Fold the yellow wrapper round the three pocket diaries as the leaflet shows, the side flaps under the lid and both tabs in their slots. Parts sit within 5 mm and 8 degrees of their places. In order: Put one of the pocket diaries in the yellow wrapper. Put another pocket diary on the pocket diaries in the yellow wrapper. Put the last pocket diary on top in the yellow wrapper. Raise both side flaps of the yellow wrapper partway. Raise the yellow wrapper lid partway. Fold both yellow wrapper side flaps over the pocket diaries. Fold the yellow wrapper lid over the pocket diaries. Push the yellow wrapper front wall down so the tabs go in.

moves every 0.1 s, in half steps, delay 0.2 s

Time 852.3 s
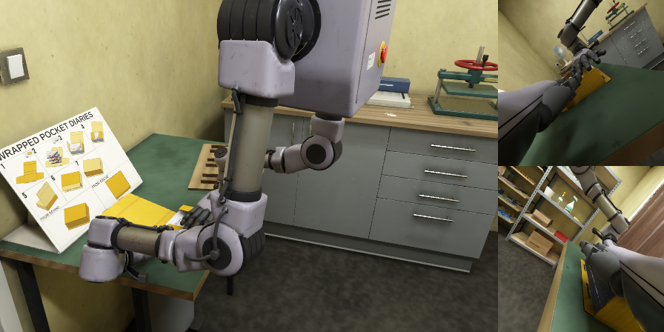C526 R473670481482590460464456417030t556604575i530643597m505654600r480645596l456622584e548600486 L439668447511593536473538411030t555396574i530357597m505346601r480356598l456377585e492599382

Rm500497504r500499502 L433502467492486501500i500499499
Rr500498502 L426516490490484501500
Rm500497504l500501500 L425522512490480503500
Rr500498502 L427526526490480503500
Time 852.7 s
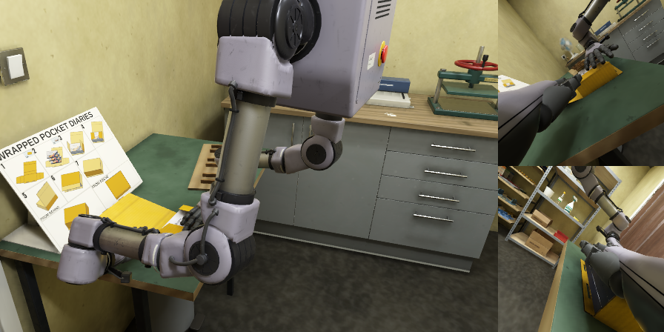C526 R473670481482590460464456418030t556604575i530643597m505655601r480646596l456621585e548600486 L425665439507594532484533407029t555396574i530357598m505347602r480356598l456377585e484597377

Rm500497503r500498502l500500501 L436528533490482501500
Rl500500501 L456530536494488501500
Rm500497503r500498502 L483532537496494503500
Rm500496504r500498502l500501499 L503520538
